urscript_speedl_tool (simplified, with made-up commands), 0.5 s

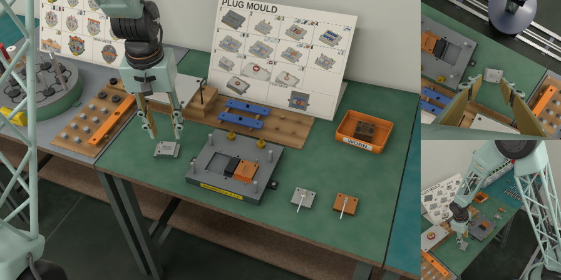R -200 802 832, 2 100 0, -99 2 11, 58. Base. Camera 1672, -7 72 70, 100 9 0

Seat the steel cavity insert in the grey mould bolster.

speedl(in_tool([0.001, 0.011, 0.030, 0.00, 0.01, 0.05]), a=5)
rq_move(171)
set_base([0.000, 0.000, 0.000])
